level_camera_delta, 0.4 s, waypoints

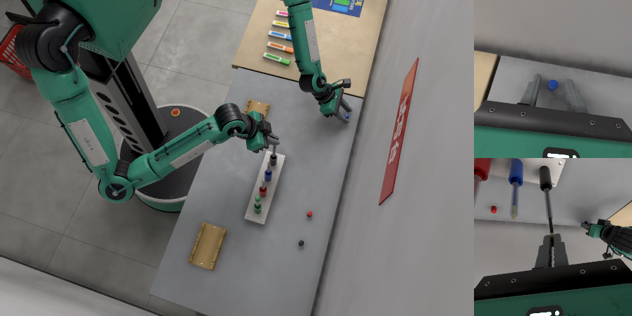R 67 1094 522, 61 79 7, -12 0 99, 5. L 345 1271 705, 67 71 -23, -32 -1 -95, 40. Base. Camera 2142, -4 92 39, 100 4 0

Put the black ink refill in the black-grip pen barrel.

R500530500499500500495 L500500500500500499500 B500499500
